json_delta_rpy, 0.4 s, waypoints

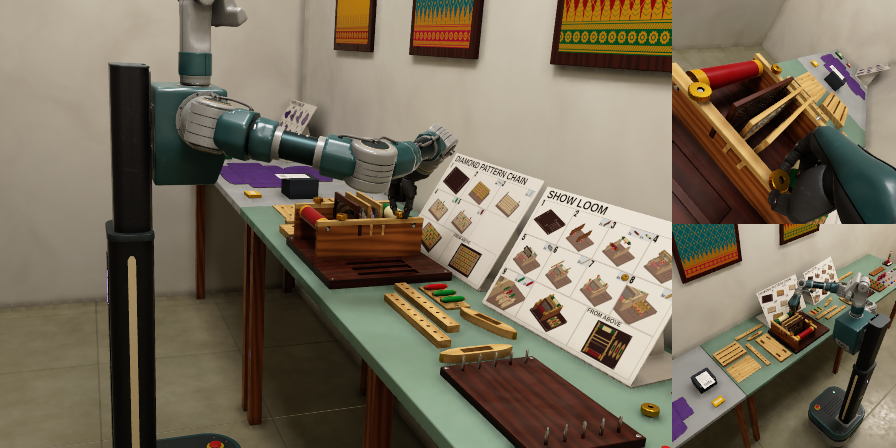R 575 -34 941, 0 -1 -100, -26 96 -1, 13, tips 14 27 124, 15 66 125, 7 45 70, -10 41 63, -22 40 56. Base. Camera -182 -1612 1348, 33 91 -25, 94 -33 5

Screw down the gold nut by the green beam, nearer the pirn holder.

{"arm": {"position": {"x": -0.2, "y": -0.2, "z": 0.3}, "rotation": {"roll": 0.0, "pitch": 0.0, "yaw": -0.1}, "grip": 0.17, "thumb": {"thumb_x": -10.7, "thumb_y": -0.9, "thumb_z": 0.1}, "index": {"index_x": 11.4, "index_y": 1.2, "index_z": 0.1}, "middle": {"middle_x": -0.1, "middle_y": -0.1, "middle_z": -0.4}, "ring": {"ring_x": 0.0, "ring_y": 0.0, "ring_z": 0.2}, "little": {"little_x": 0.3, "little_y": 0.0, "little_z": -0.4}}, "base": {"forward": 0.0, "left": 0.1, "turn_left": 0.0}}
